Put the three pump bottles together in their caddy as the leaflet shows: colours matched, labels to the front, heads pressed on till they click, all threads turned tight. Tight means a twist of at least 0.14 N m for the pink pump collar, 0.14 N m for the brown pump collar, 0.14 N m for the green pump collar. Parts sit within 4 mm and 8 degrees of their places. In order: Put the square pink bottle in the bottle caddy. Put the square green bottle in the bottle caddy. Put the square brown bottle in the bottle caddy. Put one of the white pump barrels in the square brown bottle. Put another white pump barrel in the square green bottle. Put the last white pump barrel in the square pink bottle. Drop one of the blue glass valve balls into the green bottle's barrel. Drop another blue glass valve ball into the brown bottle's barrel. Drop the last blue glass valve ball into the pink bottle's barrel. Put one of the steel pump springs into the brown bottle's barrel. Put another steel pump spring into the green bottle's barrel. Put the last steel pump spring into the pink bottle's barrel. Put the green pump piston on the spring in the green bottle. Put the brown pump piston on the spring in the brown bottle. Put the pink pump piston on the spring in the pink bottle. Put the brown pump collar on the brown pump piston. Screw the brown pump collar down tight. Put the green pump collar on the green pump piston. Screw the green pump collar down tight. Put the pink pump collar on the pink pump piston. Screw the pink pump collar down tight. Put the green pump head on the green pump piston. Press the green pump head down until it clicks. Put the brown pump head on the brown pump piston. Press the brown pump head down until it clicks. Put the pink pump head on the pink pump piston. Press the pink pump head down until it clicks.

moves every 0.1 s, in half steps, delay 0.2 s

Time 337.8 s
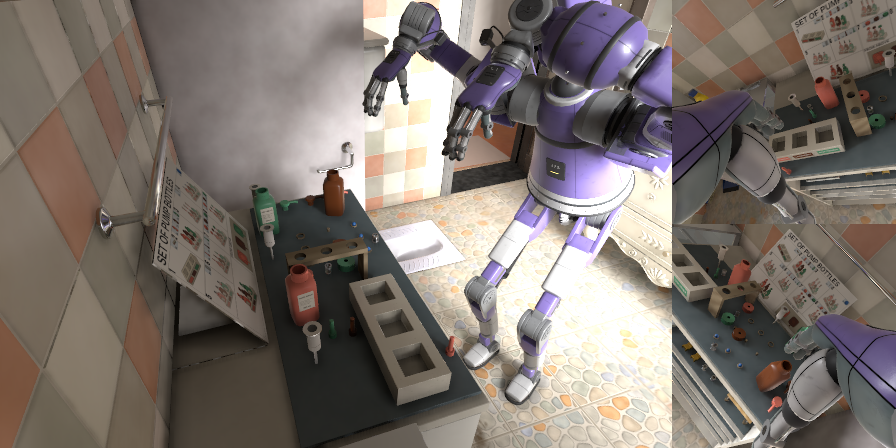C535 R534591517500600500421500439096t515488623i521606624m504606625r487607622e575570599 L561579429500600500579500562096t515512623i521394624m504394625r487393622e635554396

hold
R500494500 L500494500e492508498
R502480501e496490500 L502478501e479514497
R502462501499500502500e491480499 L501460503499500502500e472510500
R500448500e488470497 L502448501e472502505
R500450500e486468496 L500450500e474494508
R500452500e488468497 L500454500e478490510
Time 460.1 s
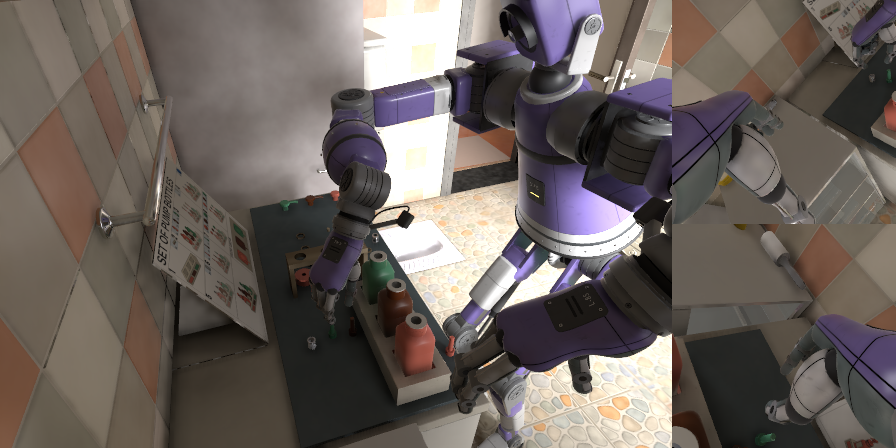C535 R496635377501600501443501418019t515523625i515571626m506544574r490540566e508579471 L545592311500600500600500494096t515512623i521394624m504394625r487393622e635571323

R456562516500482500500t500504499i500494499m500500499r500500499
R476552509500490500500t500502500i500498500m500500501r500500501
R494532503t500502500i500497500m499500500r500500501
R500516500t501505499i501494499m500500499r500500499
Rt500501500i500499500m500501500r500500499
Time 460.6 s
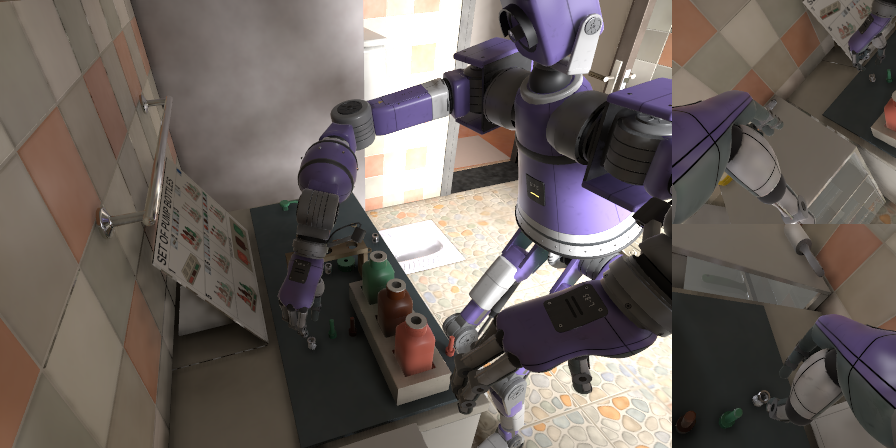C535 R482649381500600500460500408016t515524624i515567625m506543574r490540566e508587475 L545592311500600500600500494096t515512623i521394624m504394625r487393622e635571323

Ri500503500m500500501
Ri499505501r500500501
R500502500
R500518500
R500534500
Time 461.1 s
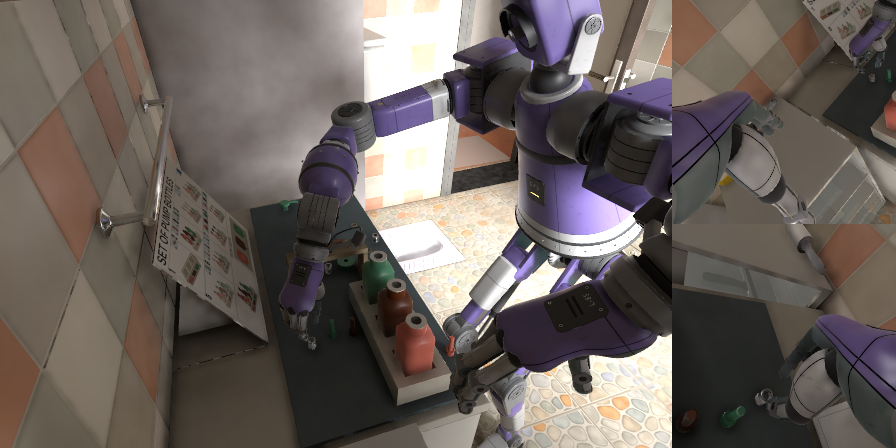C535 R482651381500600500460500408015t515526624i515568626m506544574r490540566e508588475 L545592311500600500600500494096t515512623i521394624m504394625r487393622e635571323

R500538500
R500532500
R500524500e502506497
R500516500
hold
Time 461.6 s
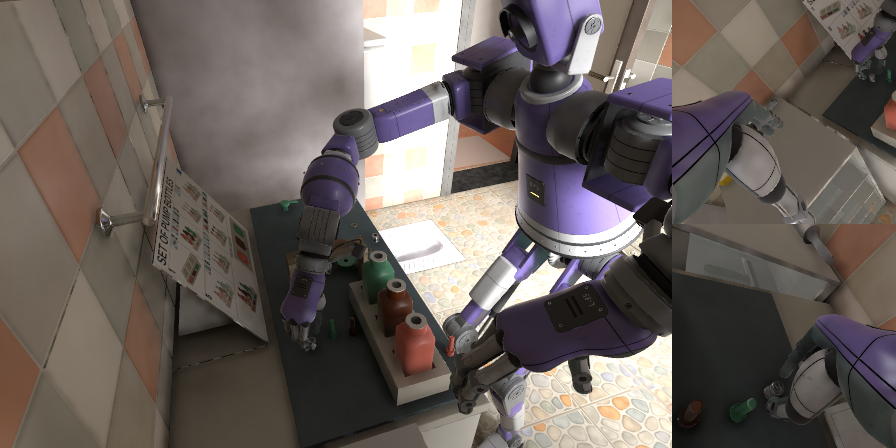C535 R482659381500600500460500408016t515525624i515568626m506544575r490540566e509592474 L545592311500600500600500494096t515512623i521394624m504394625r487393622e635571323

R500502500
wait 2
Rt500503500i500495499
Rt500504500i500493499
Rt500504500i500494500
Rt500504500i500496500
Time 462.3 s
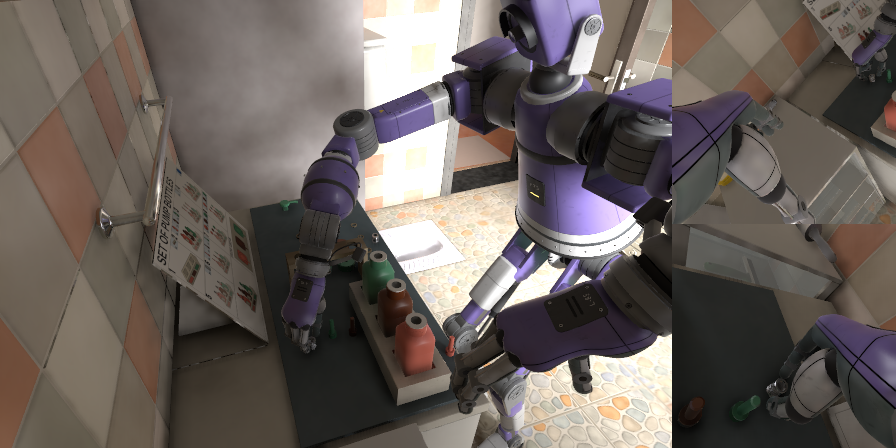C535 R482660381500600500460500408014t515526624i515567626m506544575r490540566e510593474 L545592311500600500600500494096t515512623i521394624m504394625r487393622e635571323

Rt500503500i501496500
Rt500503500i501495500
Rt500499500i500499500
Rt500504499i500496498m500500499r500500499
Rt501509498i501492497m500500497r500500497
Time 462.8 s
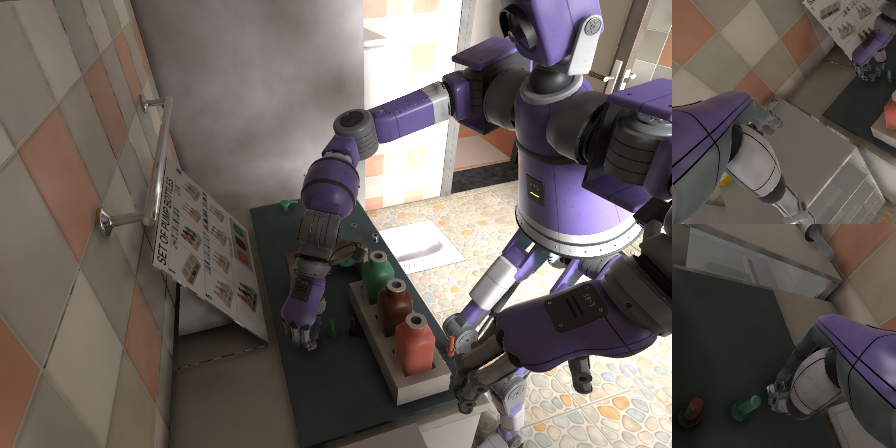C535 R482660381500600500460500408006t515531624i516560626m506543574r490540566e510593474 L545592311500600500600500494096t515512623i521394624m504394625r487393622e635571323

Rt501512497i502490497
R500498500m500500497r500500497
R500484500t501511497i501490497m500500497r500500497
R503466499m500500497
R509442501500506500500m500500497r500500497
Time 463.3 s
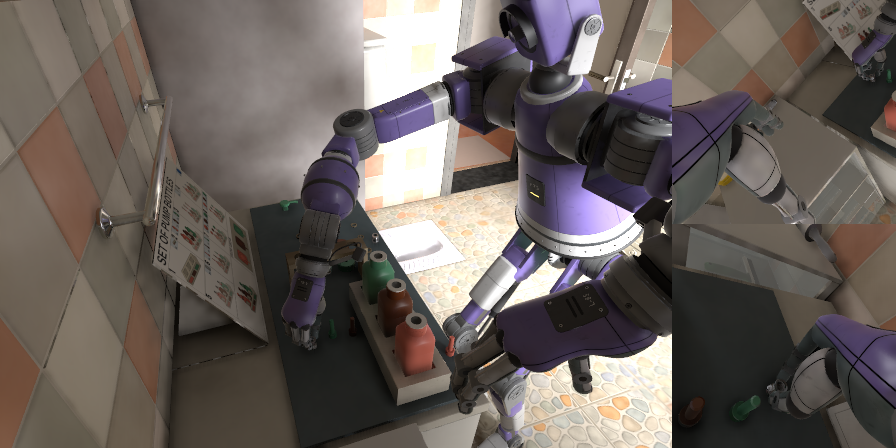C535 R482660381500600500460500408004t515532624i516559625m506544571r490540563e510592474 L545592311500600500600500494096t515512623i521394624m504394625r487393622e635571323

R522422501503512499500
R540408503506524497500m500500497r500501497e490442506
R561402503508536493500e493434496
R579406504509548492500m500500497r500501498
R590416504509554492500
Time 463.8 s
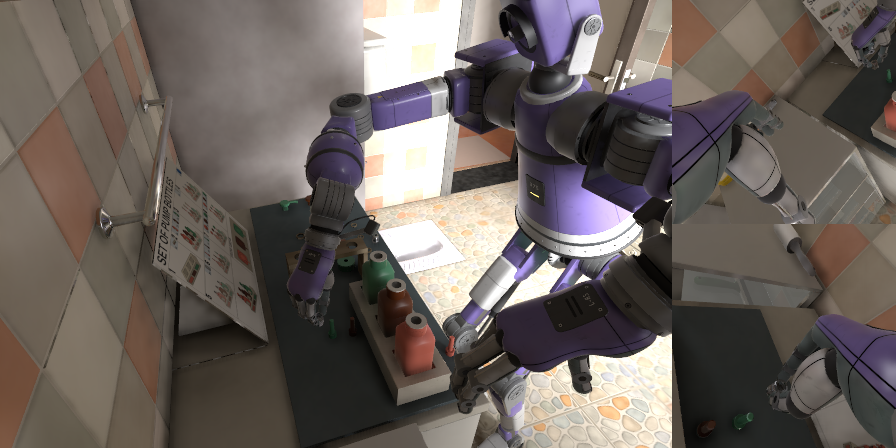C535 R487643382501600502451502413004t515532624i516558625m506544567r490541559e507583476 L545592311500600500600500494096t515512623i521394624m504394625r487393622e635571323

R598424506510558490500m500501497r500501499
R598432506511558488500e514452444
R595446507510558487500e518456441
R582468506509550489500
R551500504505530491500
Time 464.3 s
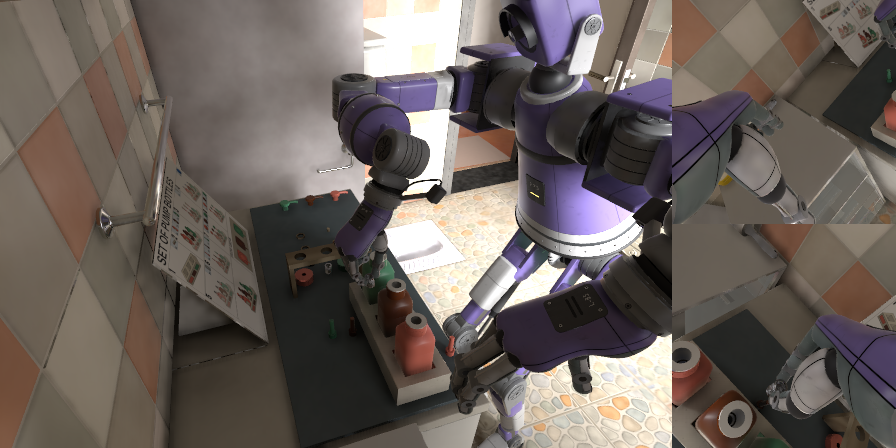C535 R513620384513599507414515451005t515532624i516559625m506545563r490542556e508569468 L545592311500600500600500494096t515512623i521394624m504394625r487393622e635571323

R522522501503512495500
R506522501
hold
hold
hold
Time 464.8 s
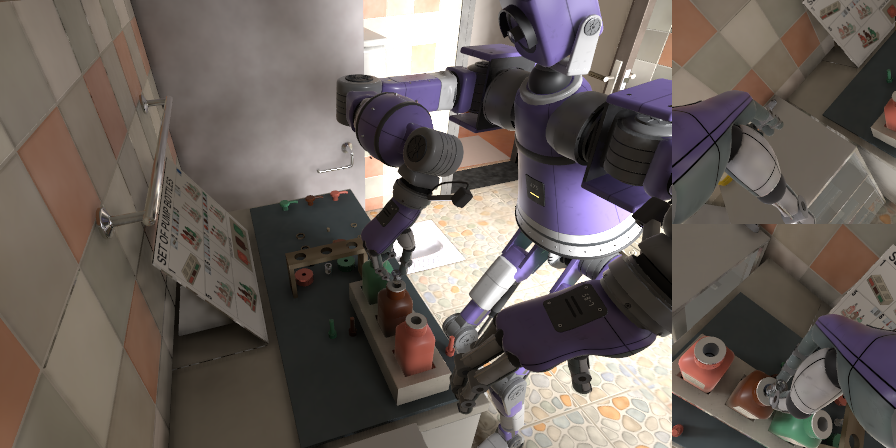C535 R523620385519598506407520469005t515532624i516559625m506545563r490542556e511568461 L545592311500600500600500494096t515512623i521394624m504394625r487393622e635571323

R498504499503500499500
R499508497506500494500
R499510497
R498506499
R498504499
R498502499499500506500
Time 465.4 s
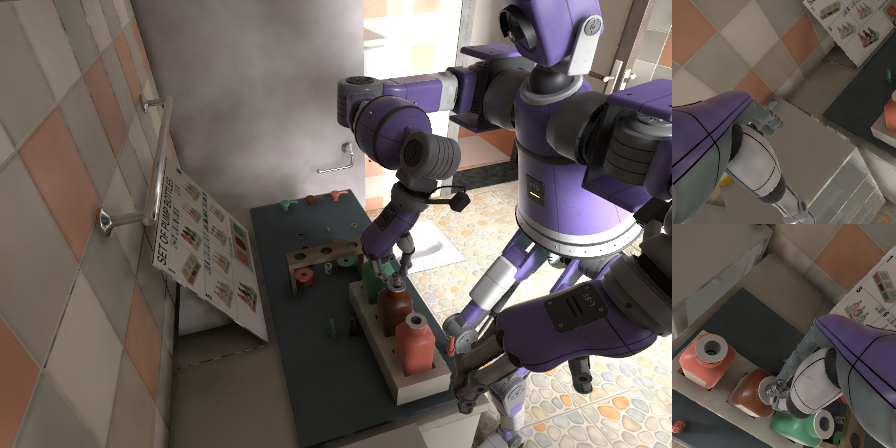C535 R523622384522597509408524469005t515532624i516559625m506545563r490542556e511569460 L545592311500600500600500494096t515512623i521394624m504394625r487393622e635571323

R500504500496500514500
R506504501491500523500
R510506503490500524500t503511497r500501499
R510508503493500524500
R506508501495500516500
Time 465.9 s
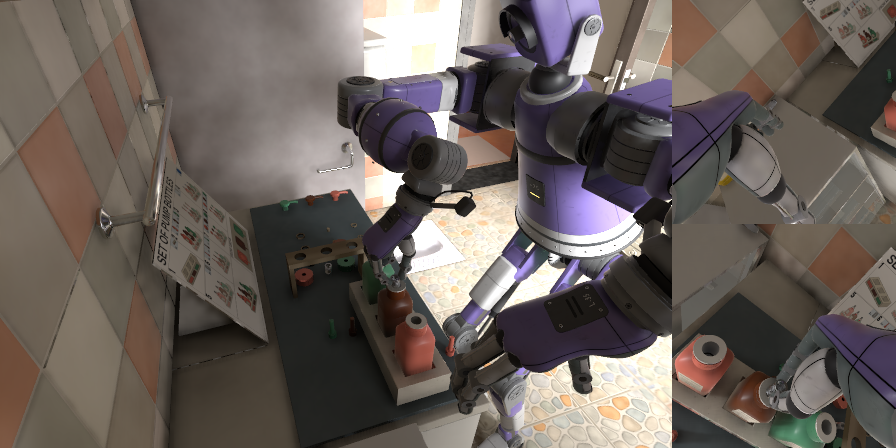C535 R523623384513599506406514469005t515532624i516559625m506545563r490542556e511569460 L545592311500600500600500494096t515512623i521394624m504394625r487393622e635571323

hold
hold
R500500500500500500500
hold
hold
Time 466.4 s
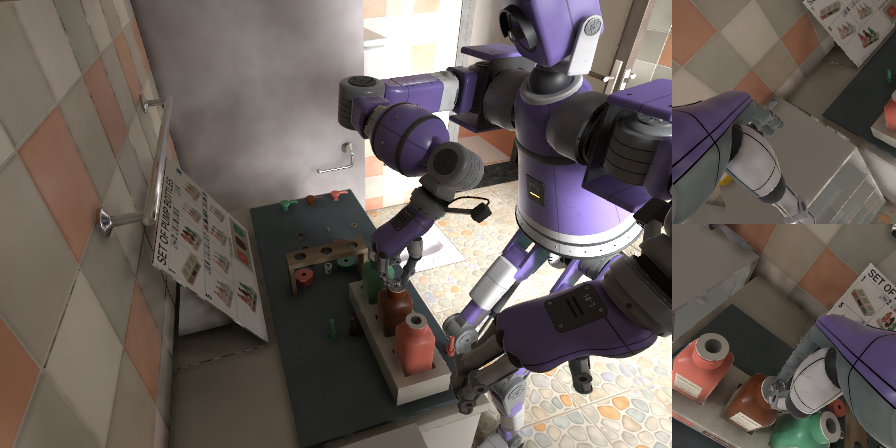C535 R524624384501600502405502468005t517532624i516559625m506545563r490543555e512569458 L545592311500600500600500494096t515512623i521394624m504394625r487393622e635571323

Rt500511497
hold
hold
hold
hold
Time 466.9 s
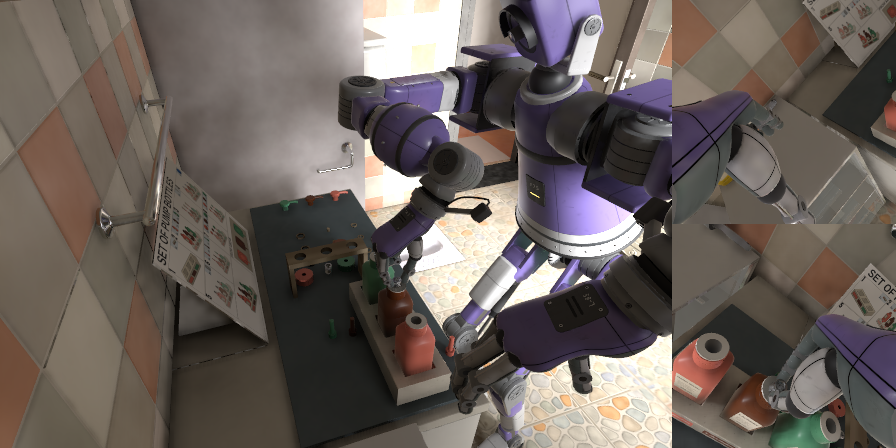C535 R524624384501600502405502468004t516532624i516559625m506545563r490543555e512569458 L545592311500600500600500494096t515512623i521394624m504394625r487393622e635571323

hold
hold
Rt501506498i501494498
Rt500501500i500499500
Rt500499500i500501500
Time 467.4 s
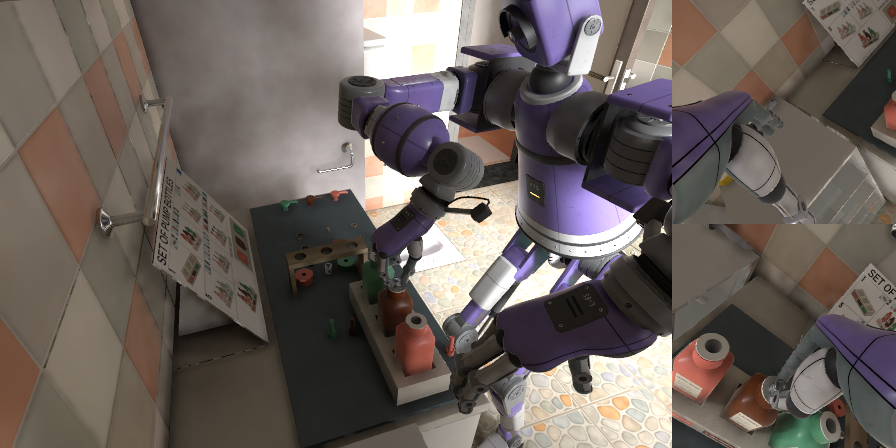C535 R524624384501600502405502468004t516532624i516559625m506545563r490543555e512569458 L545592311500600500600500494096t515512623i521394624m504394625r487393622e635571323

Rt500499500i500502500
Rt500498500i500502500
R499496502t500498500i499503500
R500474504500496500500t500494500i499507500m500500502r500498503e500480504
R500454512500488500500t500496500m500499507r500499505e496468519
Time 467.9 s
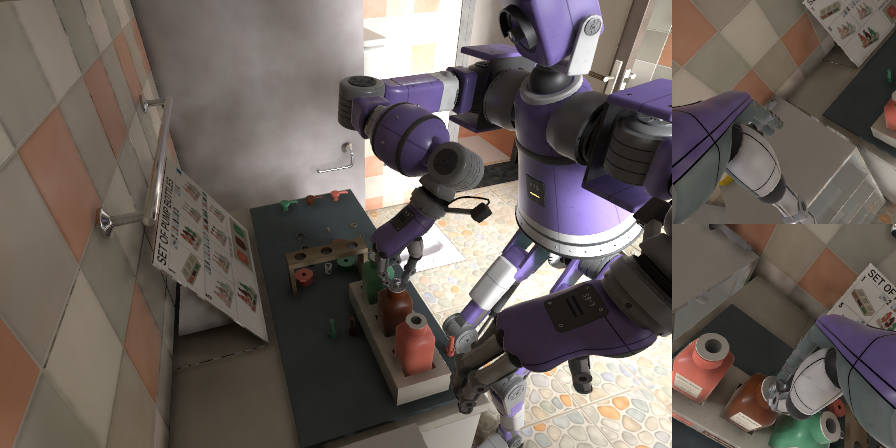C535 R524624384501600502405502468008t515530624i516561626m506545563r490543555e512569458 L545592311500600500600500494096t515512623i521394624m504394625r487393622e635571323

R499450537500462500500m500499505r500499505e482466566
R496460562500434500500m500497505r500499506
R495486585500414500500m500499504r500499505
R497512593500406500500m500499504r500499504
R498522591499406497500
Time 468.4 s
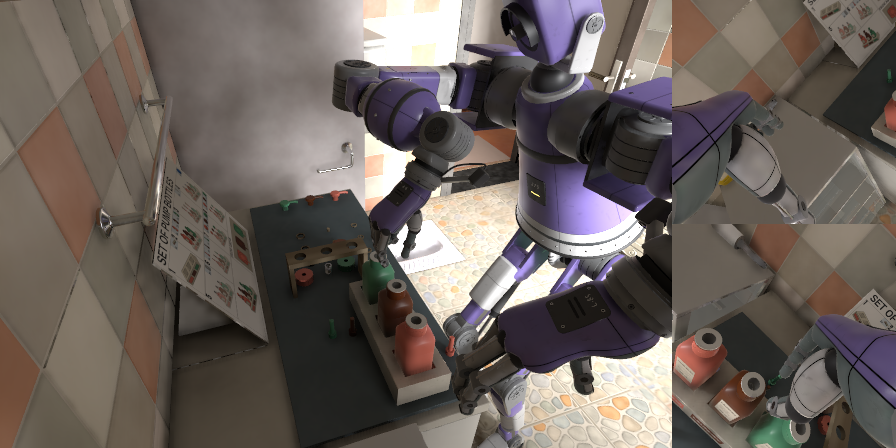C535 R523614392500600502417501444015t515526624i515568626m506543569r490541562e508562472 L545592311500600500600500494096t515512623i521394624m504394625r487393622e636570323

R499522590499406497500m500501502e519520654
R497520584499412497500e529504625
R497518581499418497500
R497518577499420497500m500501501
R495522576501420498500
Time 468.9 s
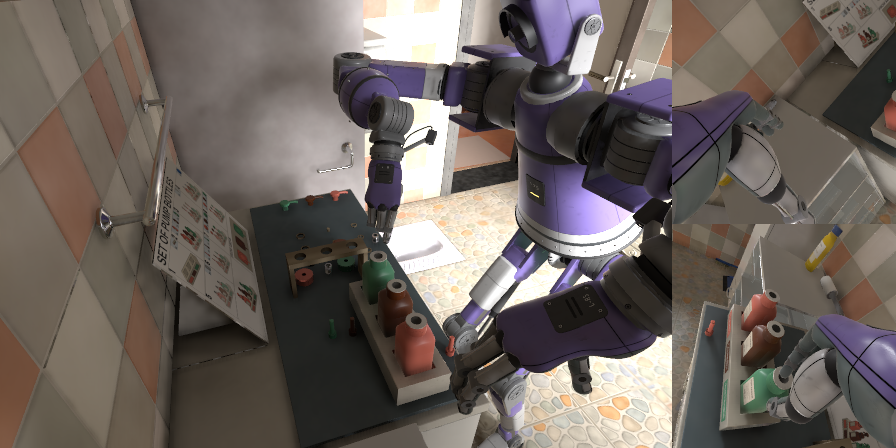C535 R523619415499600502486501401015t515525624i515568626m507543573r490540566e509568512 L545592311500600500600500494096t515512623i521394624m504394625r487393622e635571323

R496522579501418498500
R496522586501410498500
R496524590502406497500
R497526593502402497500
R497530593502402497500
